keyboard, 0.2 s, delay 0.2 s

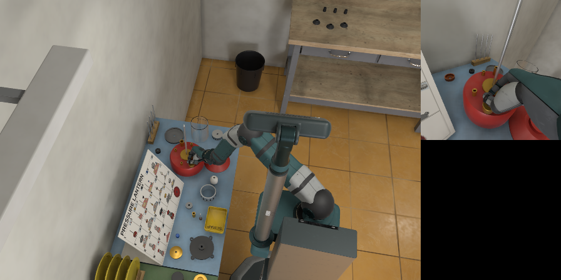R -104 1673 1060, -46 88 -12, -24 0 97, 0, tips 25 50 117, 18 56 123, 7 45 63. Base. Camera 1763, 0 81 58, 100 0 0

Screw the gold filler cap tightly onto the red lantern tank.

> thumb 0 3 0 index 0 -2 -1
